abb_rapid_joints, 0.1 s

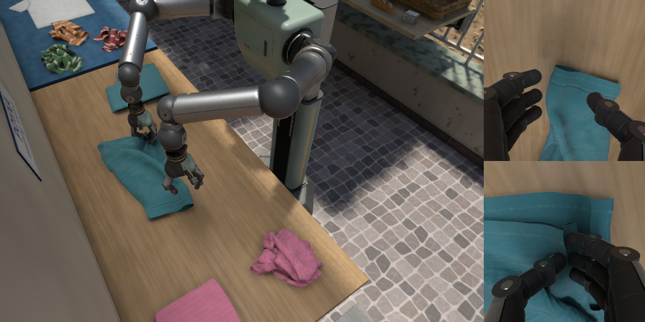R joints 97 22 -116 83 -67 9 -8, 584 -142 887, -1 1 -100, -94 35 1, 0, tips 0 -7 142, 23 11 146, 0 11 145, -23 11 147. L joints 111 34 -118 87 -75 18 -39, 595 245 1001, 0 0 -100, 100 -1 0, 49, tips 0 34 145, 23 -33 147, 0 -32 147, -23 -33 147. Torso joints 760. Base. Camera 794 883 1898, -35 -53 -77, -83 56 -1
T_ROB_R: MoveAbsJ [96.8,22.2,-116.1,82.9,-67.2,9.4,-8.4], vmax, fine, tool0;
T_ROB_R: g_MoveTo 0.2;
T_ROB_R: Set_thumb [0.0,-6.7,142.4];
T_ROB_R: Set_index [23.0,10.9,146.3];
T_ROB_R: Set_middle [0.0,11.2,145.0];
T_ROB_R: Set_ring [-23.0,11.4,146.8];
T_ROB_L: MoveAbsJ [111.0,33.9,-118.0,86.7,-75.0,17.9,-39.5], vmax, fine, tool0;
T_ROB_L: g_MoveTo 49.0;
T_ROB_L: Set_thumb [0.0,34.3,145.1];
T_ROB_L: Set_index [23.0,-33.0,146.7];
T_ROB_L: Set_middle [0.0,-32.5,146.9];
T_ROB_L: Set_ring [-23.0,-32.7,146.6];
Set_torso [759.8];
Set_base [0.0,0.0,0.0];

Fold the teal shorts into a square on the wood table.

T_ROB_R: MoveAbsJ [97.1,25.0,-115.7,87.7,-67.4,7.6,-6.7], vmax, fine, tool0;
T_ROB_R: g_MoveTo 0.0;
T_ROB_R: Set_thumb [0.0,3.9,136.8];
T_ROB_R: Set_index [23.0,10.5,146.4];
T_ROB_R: Set_middle [0.0,-4.1,137.4];
T_ROB_R: Set_ring [-23.0,11.6,146.8];
T_ROB_L: g_MoveTo 49.5;
T_ROB_L: Set_thumb [0.0,34.2,145.1];
T_ROB_L: Set_index [23.0,-32.5,146.6];
T_ROB_L: Set_middle [0.0,-32.4,146.9];
T_ROB_L: Set_ring [-23.0,-32.8,146.5];
